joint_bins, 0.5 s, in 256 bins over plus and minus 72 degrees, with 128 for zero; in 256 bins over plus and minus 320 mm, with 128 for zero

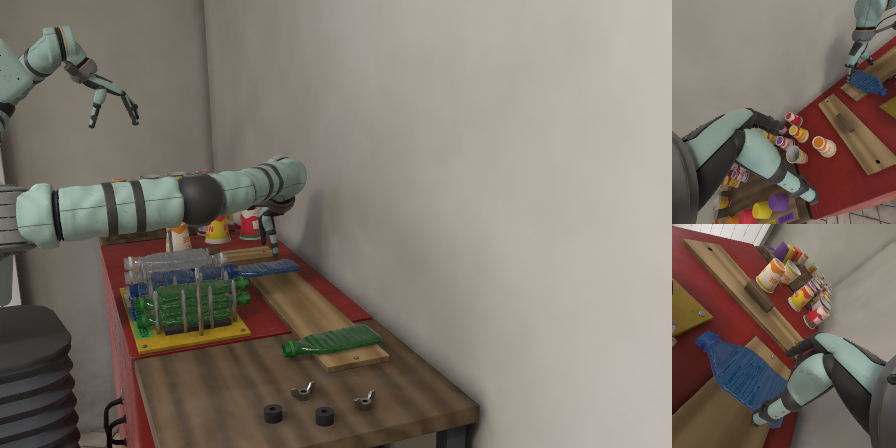R joints 95 35 -76 52 -80 73 110, 634 -43 71, 0 0 -100, 20 98 0, 59, tips 12 -9 103, 12 88 104, 6 37 62. L joints 116 93 -56 121 141 -118 98, 398 250 341, 0 0 -100, -100 0 0, 81, tips 13 10 103, 18 -89 104, 3 -90 105. Torso joints 222. Base. Camera -54 -1397 506, 52 82 -25, 84 -54 -2

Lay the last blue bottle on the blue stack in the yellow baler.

122 123 128 123 129 125 120 187 128 128 128 128 128 128 128 128 128 128 128 128 128 128 128 128 255 128 128 128 128 128 128 128 128 128 128 128 128 128
